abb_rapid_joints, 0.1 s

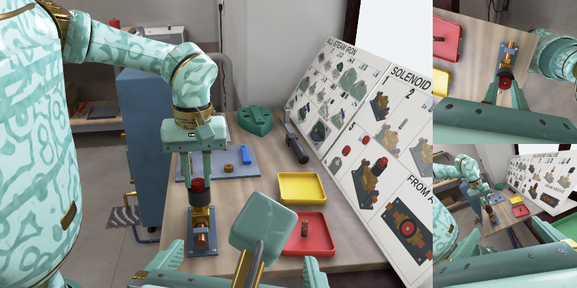R joints 17 55 2 111 -87 87 -82, 435 -248 236, 17 92 -36, 98 -20 -4, 110. L joints 74 26 -76 120 118 -129 -133, 376 72 122, -1 0 -100, -100 -4 1, 25. Torso joints 297. Camera 421 -467 465, -1 90 -45, 100 -1 -5
T_ROB_R: MoveAbsJ [17.2,55.4,1.6,111.4,-86.6,87.4,-82.0], vmax, fine, tool0;
T_ROB_R: g_MoveTo 110.0;
T_ROB_L: MoveAbsJ [74.5,26.2,-76.4,119.8,118.5,-128.7,-132.6], vmax, fine, tool0;
T_ROB_L: g_MoveTo 24.9;
Set_torso [297.2];

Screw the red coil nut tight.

T_ROB_R: MoveAbsJ [17.2,55.3,1.5,111.4,-86.6,87.4,-82.0], vmax, fine, tool0;
T_ROB_L: MoveAbsJ [72.3,25.8,-73.9,119.5,119.4,-131.5,-141.0], vmax, fine, tool0;
T_ROB_L: g_MoveTo 0.0;
